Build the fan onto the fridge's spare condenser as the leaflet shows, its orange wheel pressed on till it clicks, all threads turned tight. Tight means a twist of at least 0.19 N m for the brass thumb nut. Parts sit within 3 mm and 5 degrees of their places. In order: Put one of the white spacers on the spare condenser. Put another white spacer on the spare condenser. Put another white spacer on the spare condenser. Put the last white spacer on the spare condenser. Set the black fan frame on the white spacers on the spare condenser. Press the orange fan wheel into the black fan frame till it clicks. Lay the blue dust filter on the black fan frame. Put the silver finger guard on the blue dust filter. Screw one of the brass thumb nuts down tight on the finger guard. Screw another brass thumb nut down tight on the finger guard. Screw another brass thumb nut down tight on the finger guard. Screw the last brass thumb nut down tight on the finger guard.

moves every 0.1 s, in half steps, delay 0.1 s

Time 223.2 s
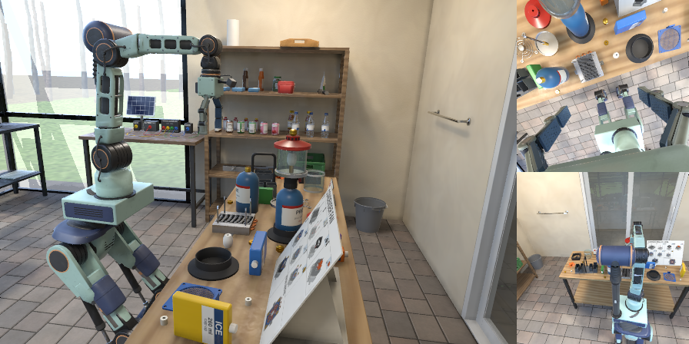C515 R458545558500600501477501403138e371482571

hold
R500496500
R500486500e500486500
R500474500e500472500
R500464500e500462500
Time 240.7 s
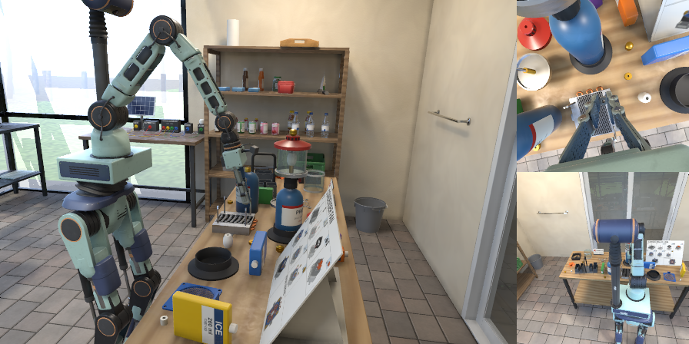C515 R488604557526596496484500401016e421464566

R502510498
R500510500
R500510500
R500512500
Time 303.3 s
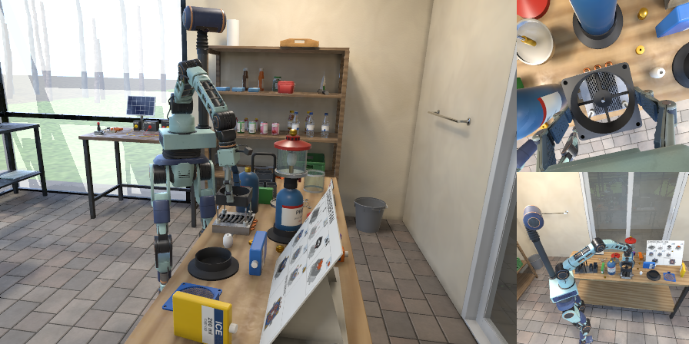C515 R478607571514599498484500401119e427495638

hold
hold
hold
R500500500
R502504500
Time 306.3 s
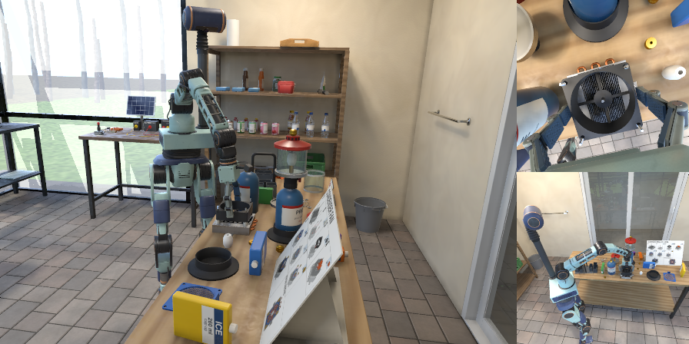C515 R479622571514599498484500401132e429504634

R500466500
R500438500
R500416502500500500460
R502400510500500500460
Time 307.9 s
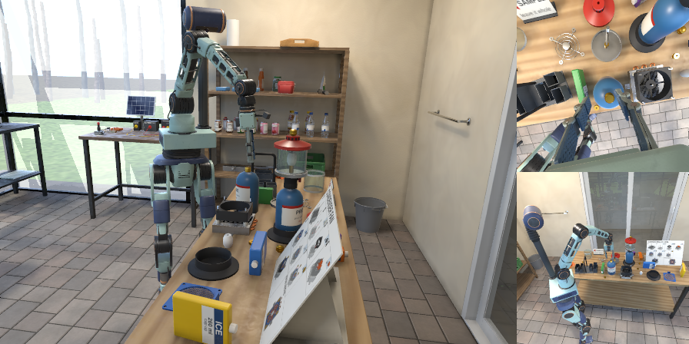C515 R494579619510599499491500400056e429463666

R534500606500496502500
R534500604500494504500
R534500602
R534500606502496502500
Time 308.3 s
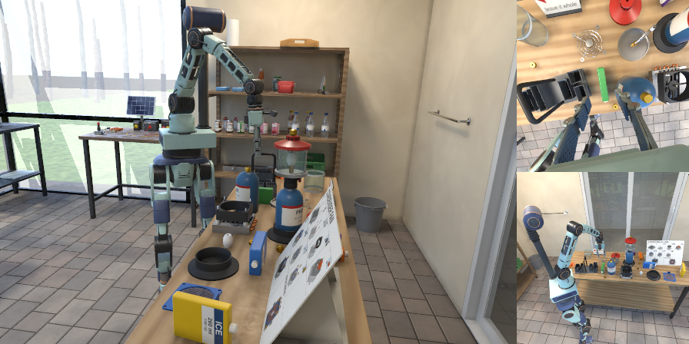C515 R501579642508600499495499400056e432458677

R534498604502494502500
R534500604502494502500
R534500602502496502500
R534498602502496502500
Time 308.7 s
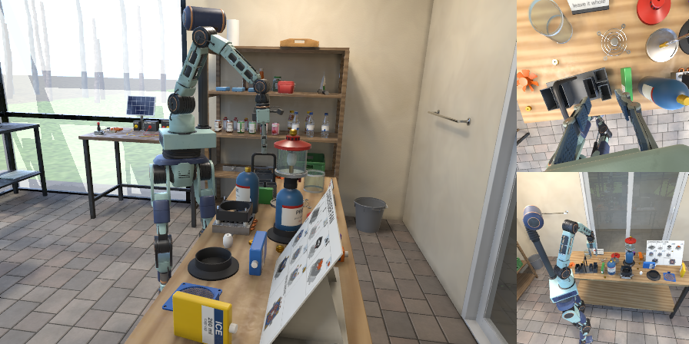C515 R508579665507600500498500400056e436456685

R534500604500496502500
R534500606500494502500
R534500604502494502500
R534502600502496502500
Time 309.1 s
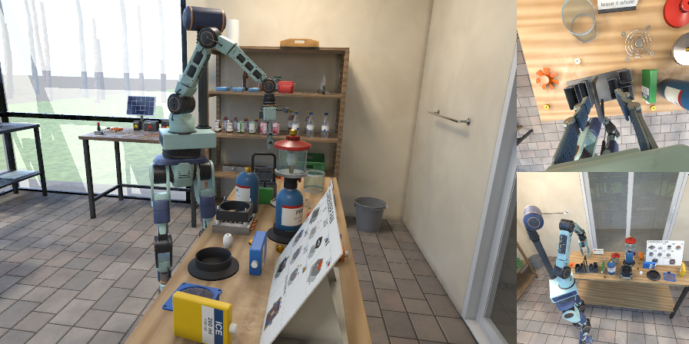C515 R516579688505600500502500400056e441456693

R534508602500496502500
R534520604500496502500
R532532598500496502500
R530546592502496502500
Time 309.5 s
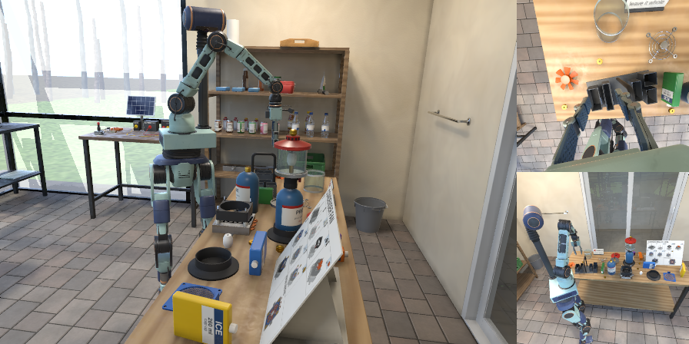C515 R523582710503600500505499400056e449459700

R528558588502496502500
R528564582500496500500
R528568580500496500500
R524572576502496500500
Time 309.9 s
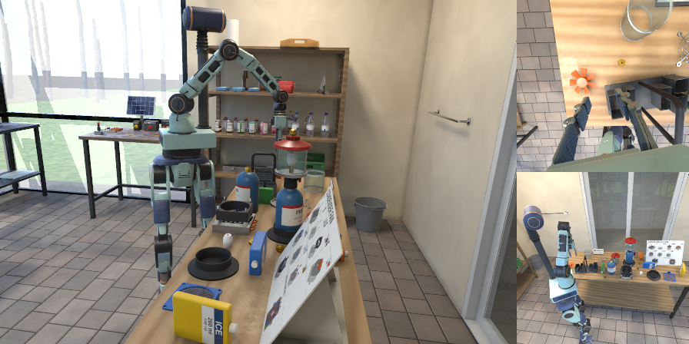C515 R529595730501600500508499400056e462468707

R522578570502496500500
R518580556
R514580544500498500500
R508562524
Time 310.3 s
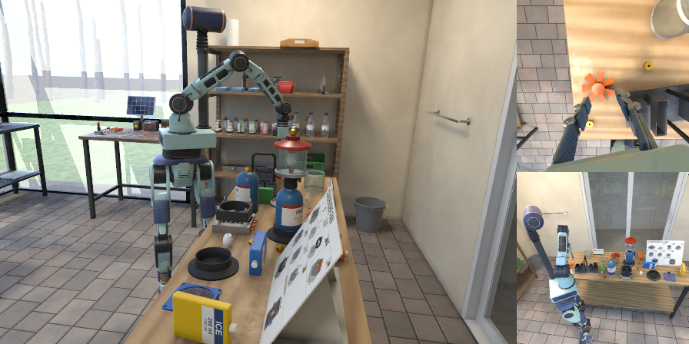C515 R534612744500600500510500401056e474481715

R504540510
R502520502
hold
hold
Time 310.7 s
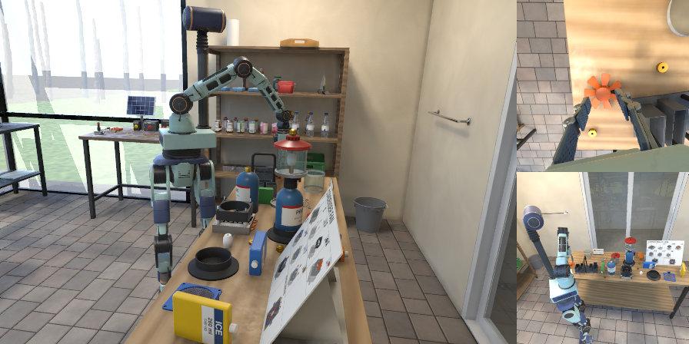C515 R534620746500600500510500401056e479488718

R500500498
hold
hold
hold
R494508500
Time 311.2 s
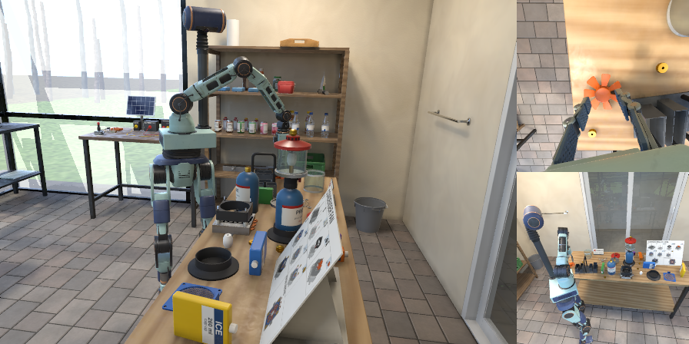C515 R535620746500600500510500401056e479488718

R492518500
R494532500
R498538500
R498532500
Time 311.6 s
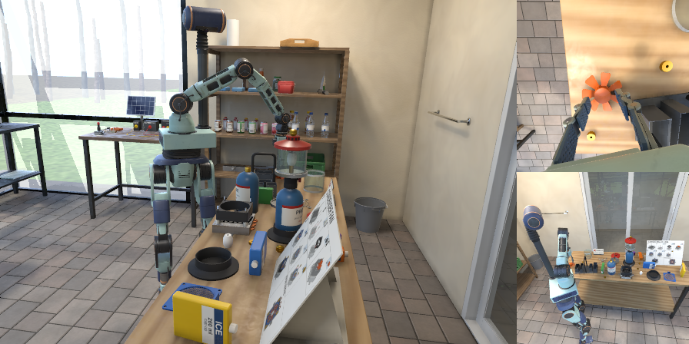C515 R533625746500600500510500401056e480490719

R500520500
hold
R500502500
R500500500500500498468
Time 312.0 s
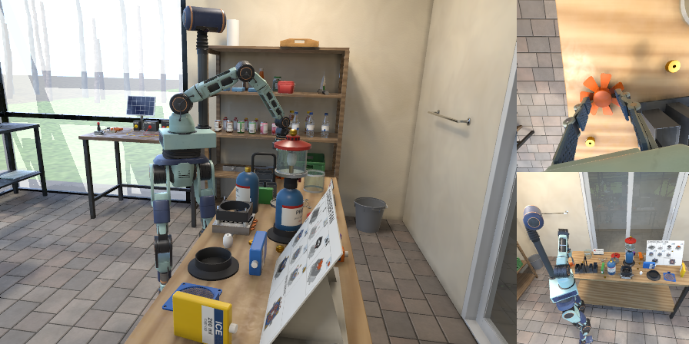C515 R533629746500600500510500401056e481493719

hold
hold
hold
hold
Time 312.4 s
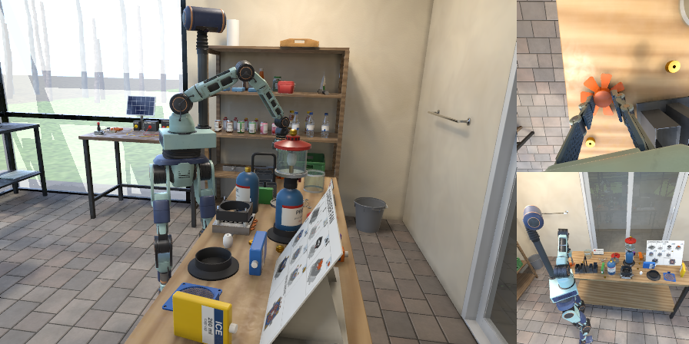C515 R533629746501600500510500401038e481492719

hold
hold
hold
hold
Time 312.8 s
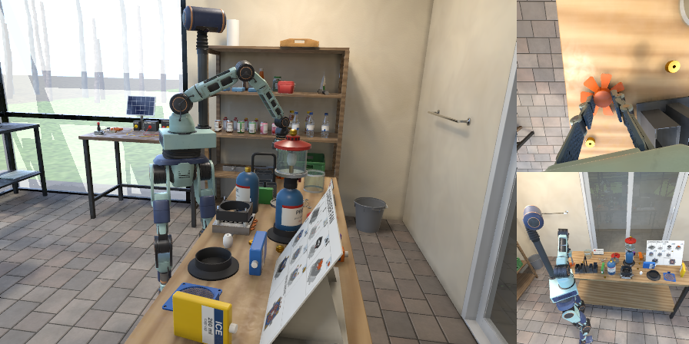C515 R533629746501600500510500401037e481492720

hold
R500484500
R500466500
R498438496
R498416492
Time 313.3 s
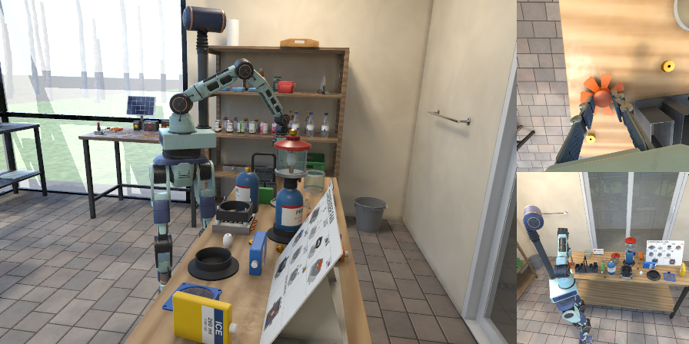C515 R533624746501600500510500401037e480490719

R496400486500502502500
R494396478500504502500
R488400462500508502500
R480412444500510502500
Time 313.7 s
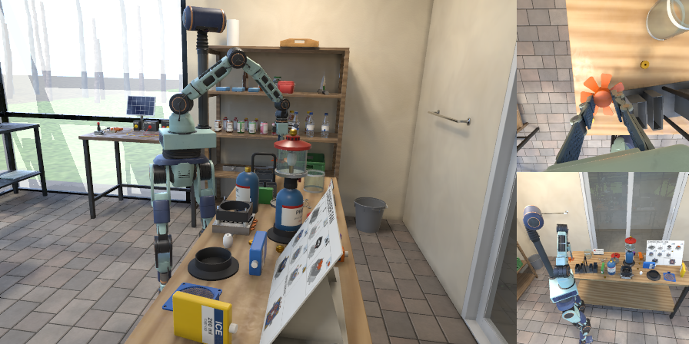C515 R532602742501600500509500400037e471477715

R478420428500512500500
R476432420500514502500
R474438414500516502500
R472442412500516502500
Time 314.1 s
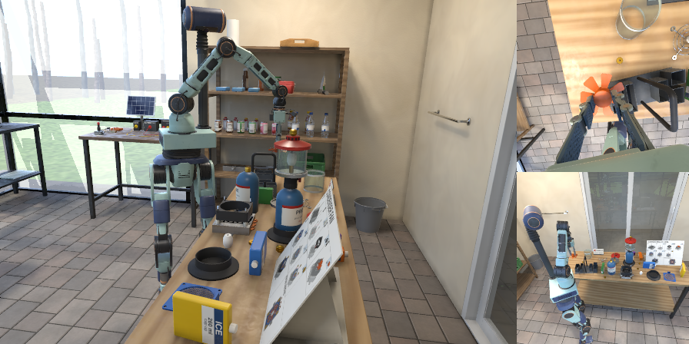C515 R527585726501600501499501400037e459465708

R470450408500516500500
R470460402498516502500
R470474400498516502500
R468486398500518500500
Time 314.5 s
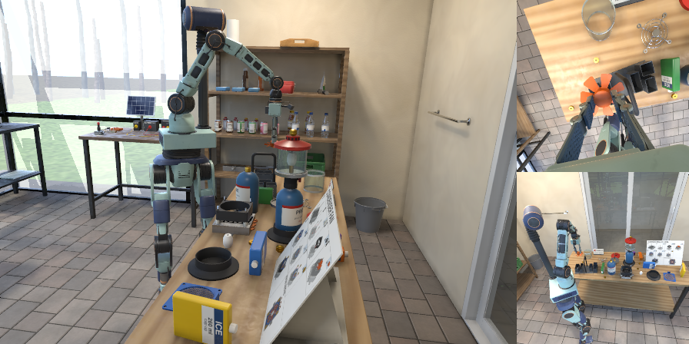C515 R521575705500600500487500401037e447458701

R466494394500518500500
R466498396498518502500
R468502396498518502500
R468502396498518500500
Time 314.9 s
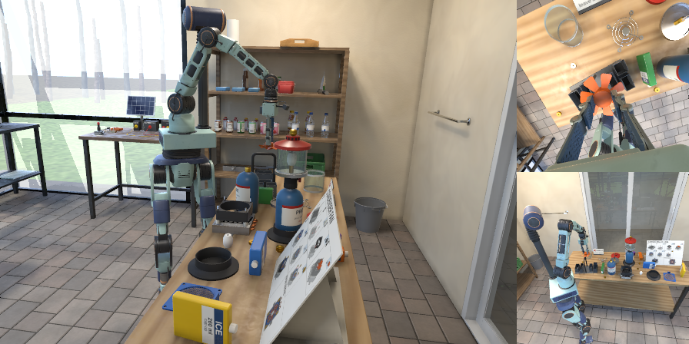C515 R513574682500600500473500404037e441456695

R468500394500518500500
R468500396500518500500
R466502396498518500500
R466500398498518500500
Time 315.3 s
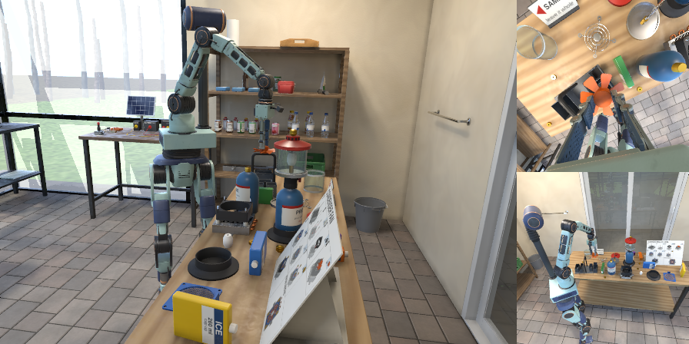C515 R506574659500600501460501408037e438456688

R466498394498518500500
R466500396500518500500
R468502396500518500500
R468500396498518500500
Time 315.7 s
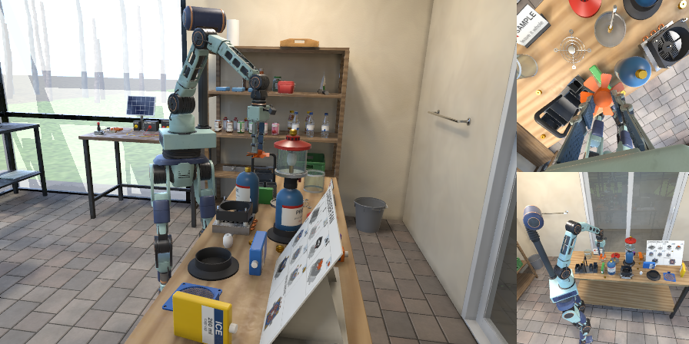C515 R499574636500600501447501415037e437459680

R468500398498518500500
R466500396498518500500
R466500394498518500500
R466502394498518500500
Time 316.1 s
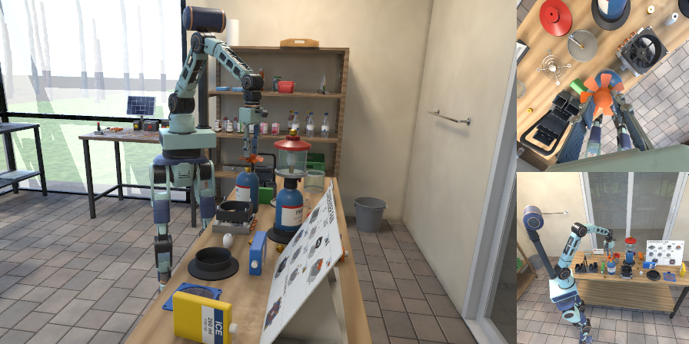C515 R492574613500600500436500423037e437464670

R468504396498518500500
R470510400500518500500
R470528404500516500500
R472550412498514500500
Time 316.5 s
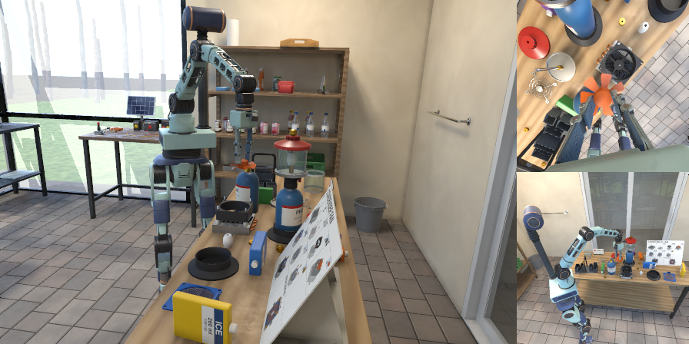C515 R485576590500600501426501432037e437473658

R476572424498514500500
R482584438498512500500
R486588452496508500500
R488584462496506500500
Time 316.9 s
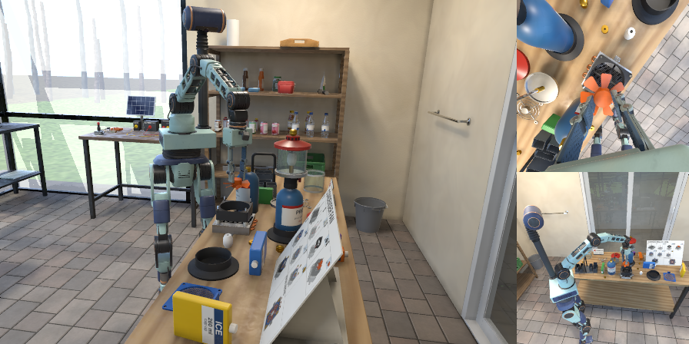C515 R480592574500600501420500440037e438489646

R494562478
R498540494
R502520500
R500510502
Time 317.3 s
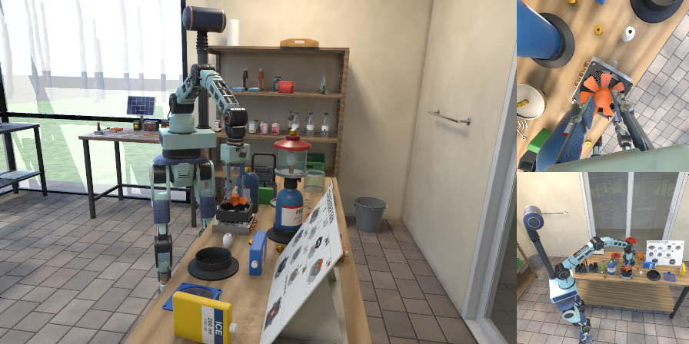C515 R479604570500600500419500441037e439498641

R500502500
hold
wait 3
R500502502
R502506502
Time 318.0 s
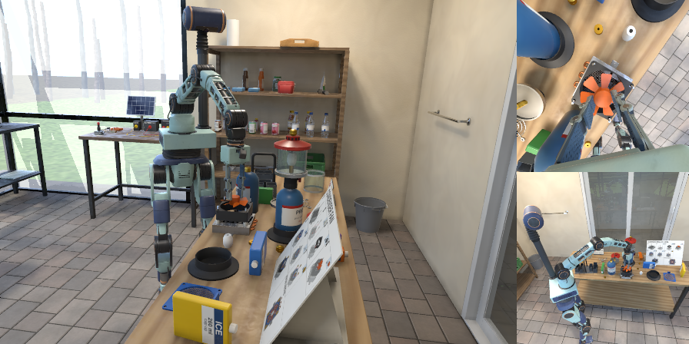C515 R479605570500600499419499441037e440499641

R502510502
R500512502
R500512500502500498500
R500510500
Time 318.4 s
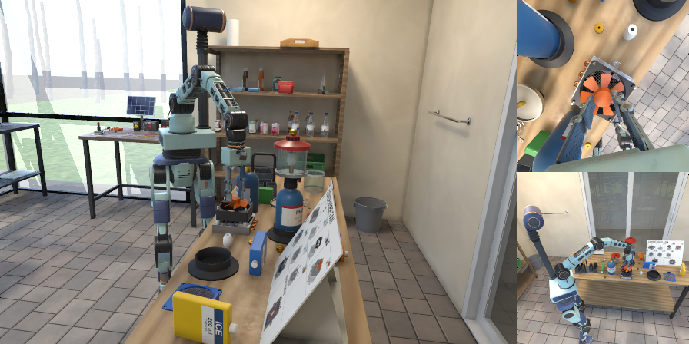C515 R479607571500600499419499441037e440500641

R500510500
R500510502
R500512500
R500510500
